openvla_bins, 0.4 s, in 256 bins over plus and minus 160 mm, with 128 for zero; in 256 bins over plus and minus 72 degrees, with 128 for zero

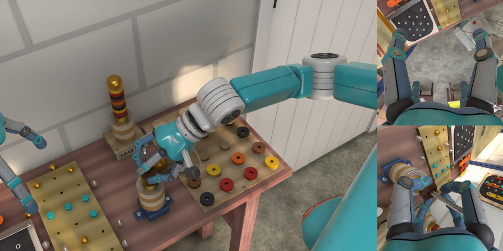R -92 87 832, -70 61 37, -66 -75 -2, 24, tips 0 -27 122, 10 0 116, 0 10 116, -28 0 122. L -254 67 544, 2 67 74, 61 -60 52, 126, tips 0 73 123, 73 0 123, 0 -73 123, -73 0 123. Camera 819, -2 -67 -74

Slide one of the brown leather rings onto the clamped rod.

128 136 137 128 128 128 49 128 117 132 129 128 128 128 129 128 112 128 133 128 128 128 128 128 128 255 128 128 128 128 128 128 128 128 128 128 128 128
